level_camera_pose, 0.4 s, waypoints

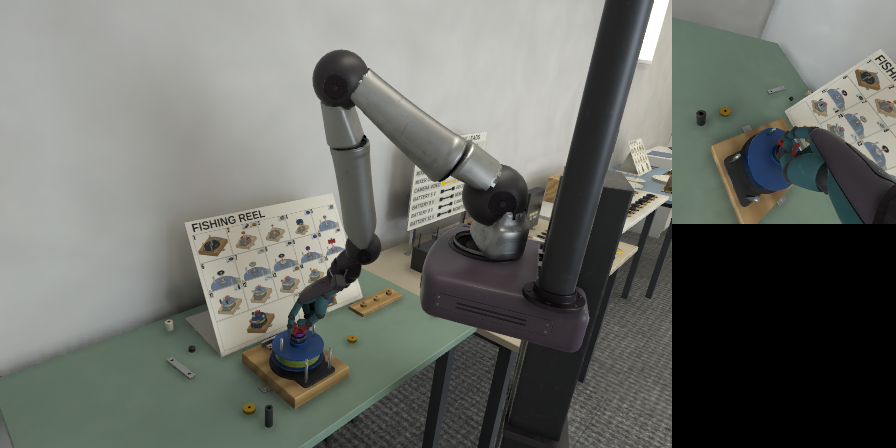R -12 598 888, 10 99 -3, -95 11 28, 0, tips 32 78 94, 30 105 123, 5 40 64, -10 38 58, -22 37 55. Base. Camera 732, 2 35 94, 100 -6 0
R497649472510599497405511528000t500500500i500500500m500500500r500500500l500500500 B500500500

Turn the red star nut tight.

R498649480510599497405510528000i499507497
